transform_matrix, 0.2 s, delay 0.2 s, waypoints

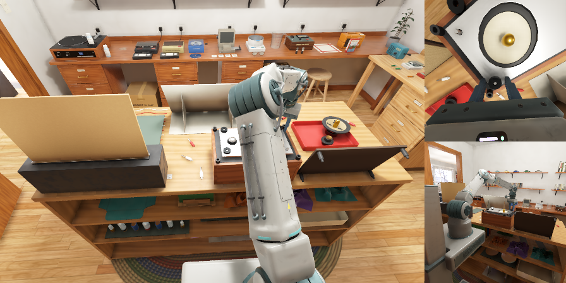R 647 -172 166, 1 0 -100, 47 88 0, 42. Base. Head -3 45. Camera 5 146 735, 71 -4 -71, -5 -100 0
matrix: -0.884 0.468 0.011 0.647 0.468 0.884 -0.003 -0.172 -0.011 0.002 -1.000 0.166; gripper: 0.042
base: 0.000 0.000 0.000
head: -0.051 0.786

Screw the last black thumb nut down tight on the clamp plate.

matrix: -0.992 0.130 0.005 0.631 0.130 0.992 -0.001 -0.170 -0.005 0.000 -1.000 0.194
head: -0.047 0.786
